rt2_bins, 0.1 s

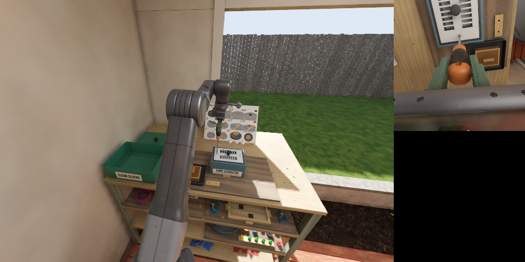R 524 -470 1152, 0 0 -100, -79 61 0, 31. Camera -86 -41 1577, 77 -37 -52, -43 -90 0

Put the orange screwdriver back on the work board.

0 122 127 136 124 132 150 195
